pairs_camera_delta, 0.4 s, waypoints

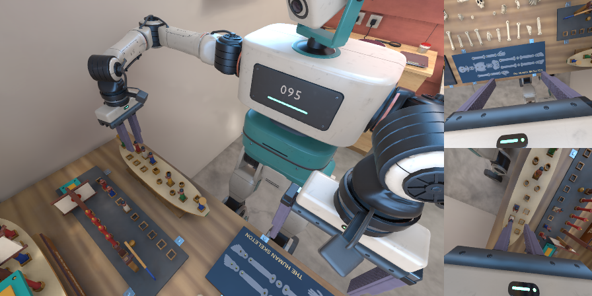R -293 -14 700, -2 71 71, -41 64 -65, 33. L 153 183 353, -3 69 72, -78 -47 42, 128. Base. Camera 644, 3 -69 -72

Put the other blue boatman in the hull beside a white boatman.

R: position x=-44 y=+49 z=-43 rotation rx=+1.8 ry=-28.0 rz=-28.2 | L: position x=+0 y=+0 z=+0 | base forward=+0 left=+0 turn_left=+0.0
